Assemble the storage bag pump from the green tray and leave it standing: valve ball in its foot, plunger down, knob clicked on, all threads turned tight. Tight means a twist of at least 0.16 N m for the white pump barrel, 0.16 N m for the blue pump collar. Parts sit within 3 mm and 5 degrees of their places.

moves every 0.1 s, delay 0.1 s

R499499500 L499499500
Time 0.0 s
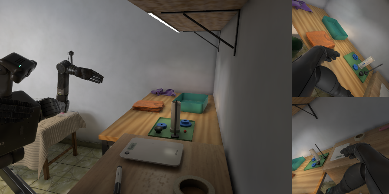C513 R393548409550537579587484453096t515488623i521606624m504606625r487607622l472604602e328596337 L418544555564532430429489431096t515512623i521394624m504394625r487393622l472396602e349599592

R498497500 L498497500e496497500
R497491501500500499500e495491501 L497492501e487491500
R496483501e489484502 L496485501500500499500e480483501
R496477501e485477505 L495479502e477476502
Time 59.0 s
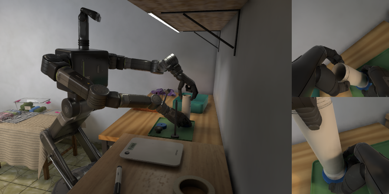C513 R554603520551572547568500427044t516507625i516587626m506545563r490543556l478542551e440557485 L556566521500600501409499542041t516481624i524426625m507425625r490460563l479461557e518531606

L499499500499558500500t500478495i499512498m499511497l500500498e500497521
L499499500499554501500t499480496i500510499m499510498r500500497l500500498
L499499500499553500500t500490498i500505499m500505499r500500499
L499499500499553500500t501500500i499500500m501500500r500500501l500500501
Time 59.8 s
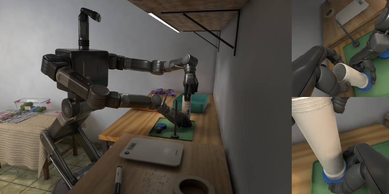C513 R554603520551572547568500427044t516507625i516587626m506545563r490543556l478542551e441557485 L556566521500600500514500599046t517484624i523424625m507423625r490460562l479461555e518532607

L499499500500461500500t498505500i500495500m500496500r500500502l500500502
L498498500500450500500t498505500
L498498500500448500500t499503500i501497500r500500502
L498498499500448499500t499500500m500499500r500500502l500500502
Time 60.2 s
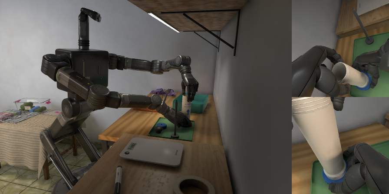C513 R554603520551572547568500427044t516507625i516587626m506545563r490543556l478542551e440557485 L556566522500600500466500594055t515489624i523419625m506419625r490460563l478461557e518532614

L498499499500446500500
L498499499500444500500t500499500r500500502
L499498499500440500500l501500501
L499498499500438499500t500497500i500503500m500503500
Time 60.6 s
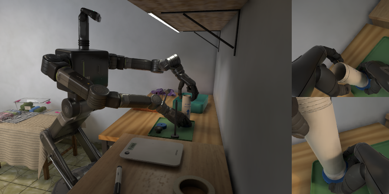C513 R554603520551572547568500427044t516507625i516587626m506545563r490543556l478542551e441557485 L556566522500600500413500549055t515488624i524418625m506419625r491460565l478461559e519531612

L499498499500437500500t500495500i500505500m500505500e495496446
L498499499501440500500t500495500i500505500
L498498500501459500500t500496500i500505500m500505500
L497499500501481500500t500501500i500505500m500504500
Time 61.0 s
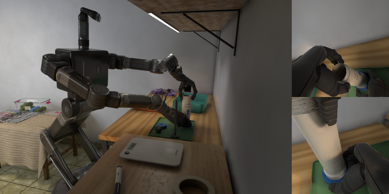C513 R554603520551572547568500427044t516507625i516587626m506545563r490543556l478542551e440557485 L556566521500600499404500473047t515485624i524423625m506423625r491460566l479461559e517529594

L498499501501495500500t501489498i499505499m500505499r500499499l500500499
Lt502475495i499510498m499510497r500500497l500500497
Lt503467491i498512497m499514495
L499499500500511501500i498514497m499515495r500500497
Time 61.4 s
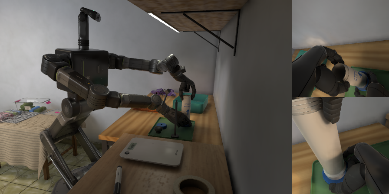C513 R554603520551572547568500427044t515507625i516587626m506545563r490543556l478542551e440557485 L556566522500600500407500464042t515482624i524426625m507424625r491460565l479461558e516529589

L499499500500530501500t503467490i498517496m500518494r500500497l501500498e506499528
Re502495498 L499499501500546501500l501499498
L498499501500554500500t502467490r499500497l501499498
L498499501500547499500m499517495r499500497l500500498
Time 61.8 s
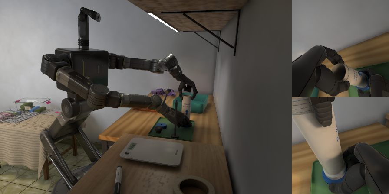C513 R554603520551572547568500427044t516507625i516587626m506545563r490543556l478542551e441556485 L556566521499600501400499504041t516481624i524426625m507425625r491460561l479460555e518529598

L499499500500532499500t501468490l500500498
L499499499500520500500t501469491i498515497m499516495r500499498l500500498
L499499499500515500500t501470491r500499498
L499499500500514500500e500498510
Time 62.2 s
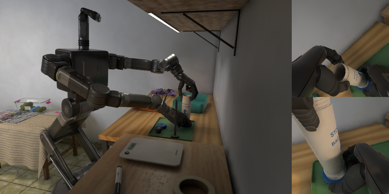C513 R554603520551572547568500427044t516507625i516587626m506545563r490543556l478542551e441555485 L556566521500600501410500543041t516481624i523426625m506425625r490460558l479460553e519531608

L499499501499513500500t500471492m500515496r500499499l500499499
R498499500500499500500 L499499501499513500500t500472492i499514497
L499499500500513500500r500498499
R499499499 L498499499500513500500l500499499
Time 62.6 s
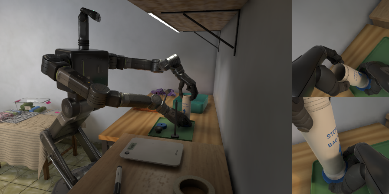C513 R554603520551572548568500427044t516507625i516587626m506545563r490543556l478542551e441555485 L556566522500600500418500557041t515481624i523426625m506425625r490459557l478459552e519530612

L499499500500513500500
L499499501500513500500t500473493r499499499
L499499500500513500500
L499499500500513500500
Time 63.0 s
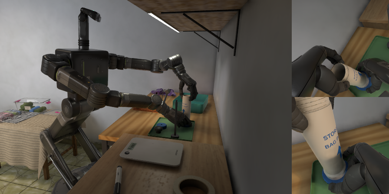C513 R554603520551572548569500427044t516507625i516587626m506545563r490543556l478542551e441555484 L556566522500600501430500572041t515481624i524426625m506425625r490457556l478458551e518531614

L499499500500513500500
L499499500500513500500
L499499500500513500500
L499499500500513500500
